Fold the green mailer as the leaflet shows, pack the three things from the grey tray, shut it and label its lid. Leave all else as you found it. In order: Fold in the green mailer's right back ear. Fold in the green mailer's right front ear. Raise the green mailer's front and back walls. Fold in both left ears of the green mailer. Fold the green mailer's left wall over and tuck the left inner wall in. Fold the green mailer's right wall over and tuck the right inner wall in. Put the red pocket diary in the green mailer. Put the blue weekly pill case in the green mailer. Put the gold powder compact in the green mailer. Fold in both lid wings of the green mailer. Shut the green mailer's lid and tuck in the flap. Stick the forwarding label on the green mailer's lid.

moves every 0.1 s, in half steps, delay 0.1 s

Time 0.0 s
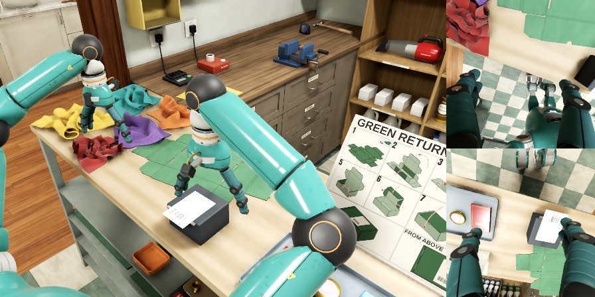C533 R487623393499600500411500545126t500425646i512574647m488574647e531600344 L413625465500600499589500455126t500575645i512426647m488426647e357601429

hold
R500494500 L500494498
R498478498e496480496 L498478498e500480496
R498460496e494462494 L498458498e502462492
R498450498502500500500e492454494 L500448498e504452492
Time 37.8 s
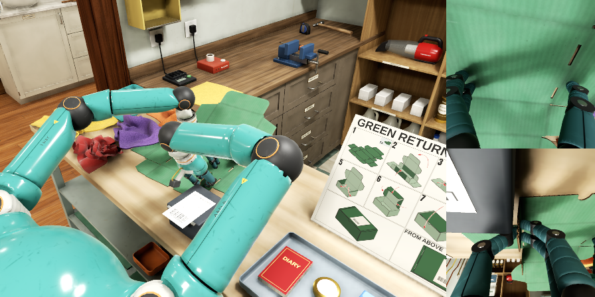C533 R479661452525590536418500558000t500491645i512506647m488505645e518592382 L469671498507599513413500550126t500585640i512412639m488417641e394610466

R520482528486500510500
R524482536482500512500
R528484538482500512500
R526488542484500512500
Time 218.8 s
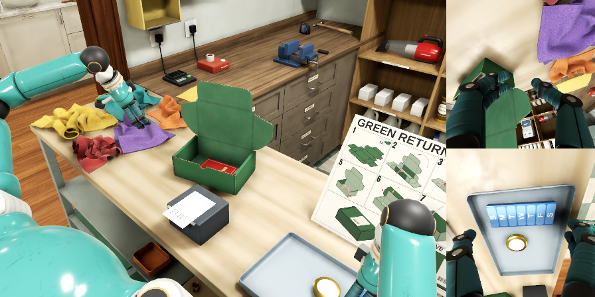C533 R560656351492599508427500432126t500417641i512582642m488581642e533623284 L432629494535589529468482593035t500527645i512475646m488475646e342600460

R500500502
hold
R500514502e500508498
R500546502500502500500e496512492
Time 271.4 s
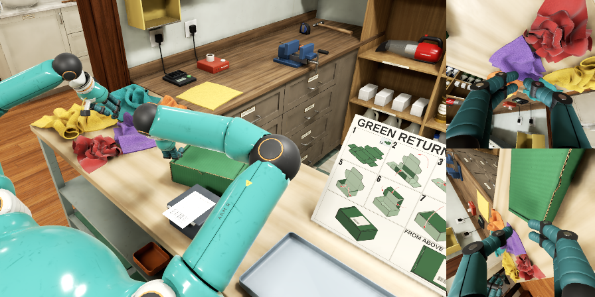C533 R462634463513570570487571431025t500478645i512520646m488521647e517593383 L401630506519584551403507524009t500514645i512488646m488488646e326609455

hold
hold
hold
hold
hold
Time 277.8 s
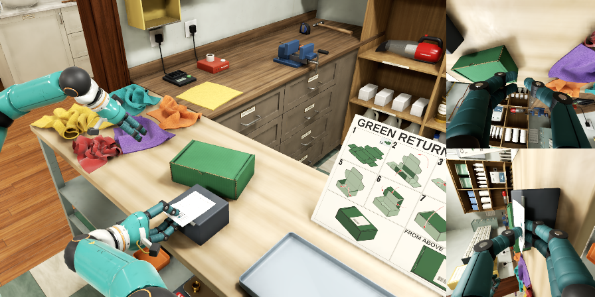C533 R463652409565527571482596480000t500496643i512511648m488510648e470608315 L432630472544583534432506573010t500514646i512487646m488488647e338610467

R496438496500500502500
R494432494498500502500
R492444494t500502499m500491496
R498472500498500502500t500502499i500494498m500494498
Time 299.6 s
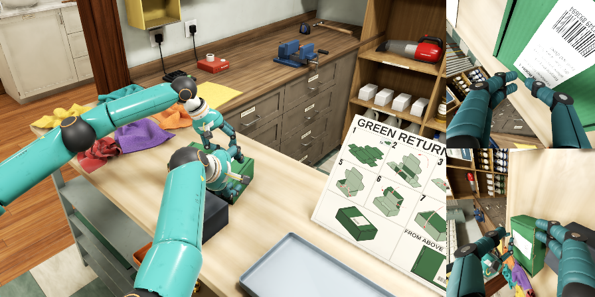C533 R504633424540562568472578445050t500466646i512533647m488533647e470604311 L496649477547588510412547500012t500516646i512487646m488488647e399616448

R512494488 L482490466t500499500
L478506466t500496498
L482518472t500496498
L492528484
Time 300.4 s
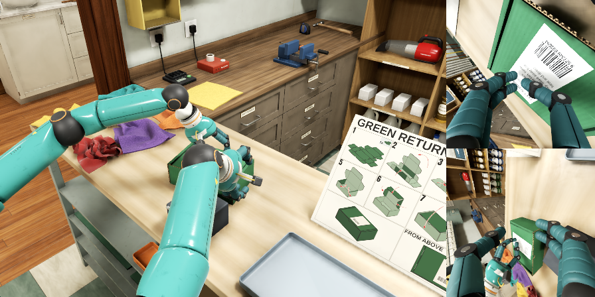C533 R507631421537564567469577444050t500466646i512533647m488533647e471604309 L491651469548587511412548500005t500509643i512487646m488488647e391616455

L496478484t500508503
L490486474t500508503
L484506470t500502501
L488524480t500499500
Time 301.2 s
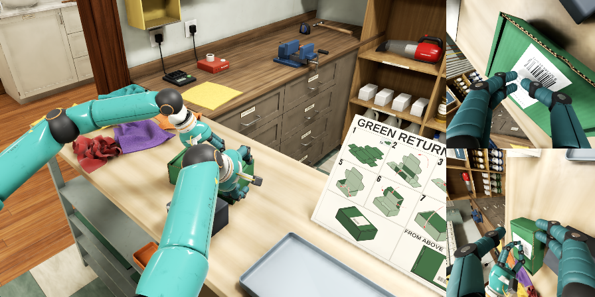C533 R507631421537564567469577444050t500466646i512533647m488533647e470604309 L488651464548587511412548500004t500509642i512487646m488488647e387615457

L496478486t500508504
L488486474t500507503
L482504470t500501501
L488524480t500499499
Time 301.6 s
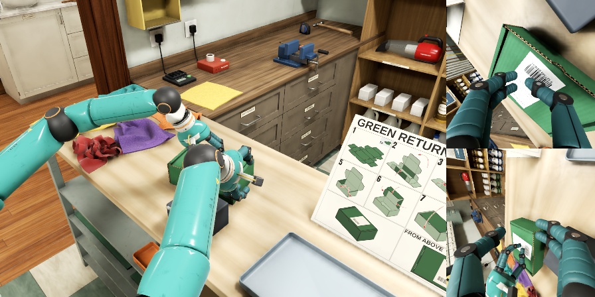C533 R507632421537564567469577444050t500466646i512533647m488533647e470604309 L487649459548587510412548501012t500516646i512487646m488488647e386614457

L498528494t500498499
L502524498
Lt500505502
Lt500507504
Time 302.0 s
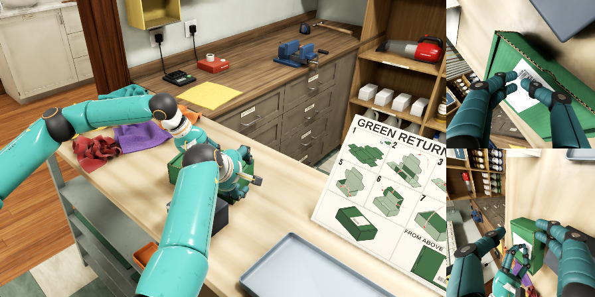C533 R507631421537564567469577444050t500466646i512533647m488533647e470604309 L485651458548587510412548500004t500508642i512487646m488488647e384615459

Lt500509504
Lt500510505
Lt500511505
Lt500512505
Lt500513505
Lt500514505
R504500500 Lt500515506
Lt500516506
Lt500516506
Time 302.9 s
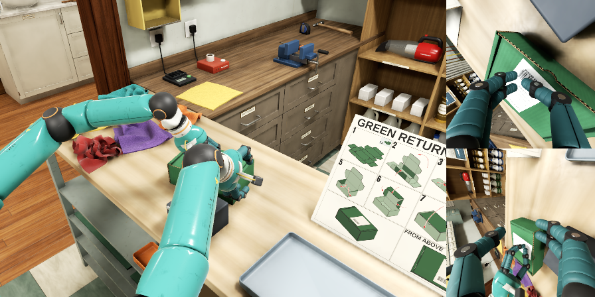C533 R507631421537564567469577444050t500466646i512533647m488533647e470604309 L485650458548587510413549500006t500510644i512487646m488488647e384615459

Lt500517505
Lt500517505
L498498502500502504500t500526504i500493500m500492500
L490460502502504504500t500538502i500484500m500483500e500474492
L468440506508508504500t500546498i500477500m500477500
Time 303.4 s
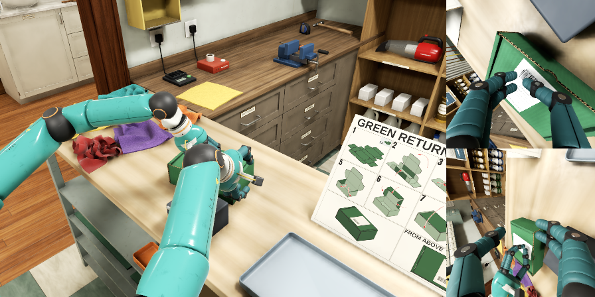C533 R507631421537564567469577444050t500466646i512533647m488533647e470604309 L485650458548587510412548501012t500515645i512486647m488486647e384615459

L436446510516516504500t500527496i500481500m500481500
L412464514520520506500t500499499
L404474516522522508500t500486501
L404480514522524508500t500486501
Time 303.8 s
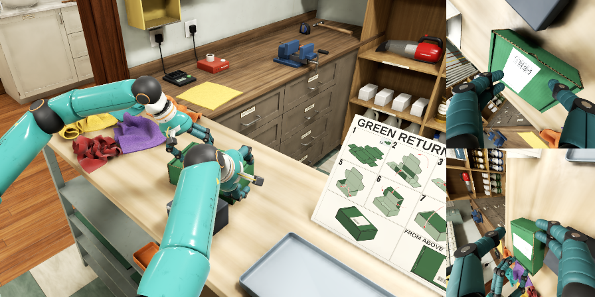C533 R507631421537564567469577444050t500466646i512533647m488533647e470604309 L473639460546587514412545515073t500554645i512464647m488464647e375609461

L402480514524524508500
L402480514524524508500
L404482514522524508500e414492508
L404480514522524508500e416496504
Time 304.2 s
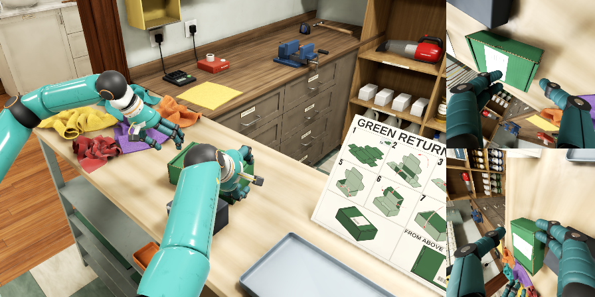C533 R507631421537564567469577444050t500466646i512533647m488533647e470604309 L452634463545586522414535537061t500540646i512462647m488462647e356609466

L404480514522524510500
L404482514522524510500
L404482514522522508500
L424486510518518506500
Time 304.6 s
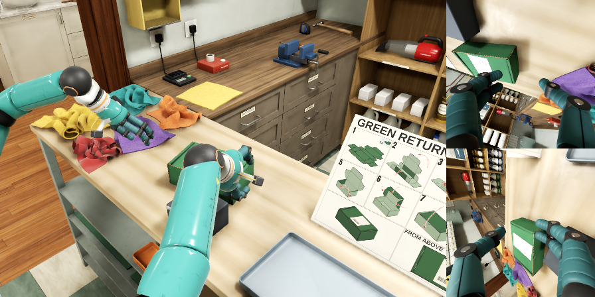C533 R507631421537564567469577444050t500466646i512533647m488533647e470604309 L431630467545585528422523558061t500540646i512462647m488462647e338610467

L464492504
hold
hold
hold
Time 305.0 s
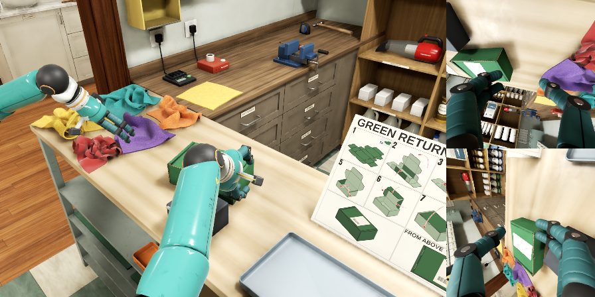C533 R507631421537564567469577444050t500466646i512533647m488533647e470604309 L421628468546583531426516566061t500540646i512462647m488462647e329611466

R498500500
hold
hold
hold
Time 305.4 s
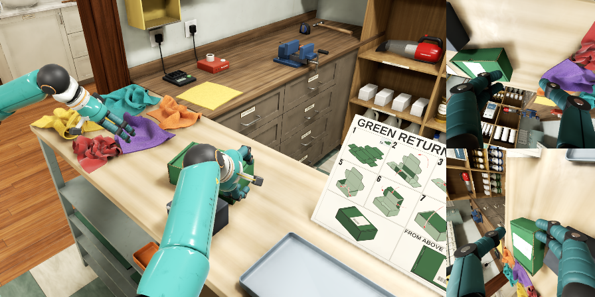C533 R507631421537564567469577444050t500466646i512533647m488533647e470604309 L421628468545583531426516565061t500540646i512462647m488462647e329611466

hold
hold
hold
hold
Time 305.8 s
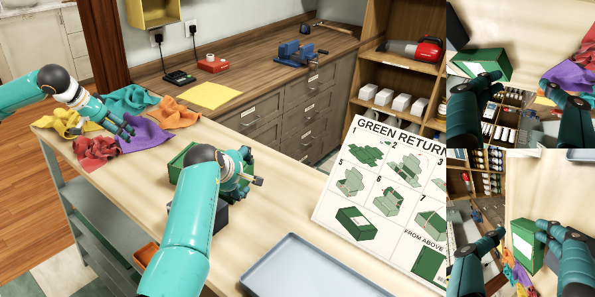C533 R507631421537564567469577444050t500466646i512533647m488533647e470604309 L421628468545583531426516565061t500540646i512462647m488462647e329611466

hold
hold
hold
hold
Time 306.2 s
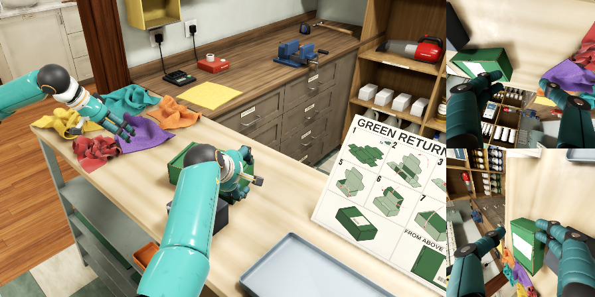C533 R507631421537564567469577444050t500466646i512533647m488533647e470604309 L421628468545583531426516565061t500540646i512462647m488462647e329611466

done
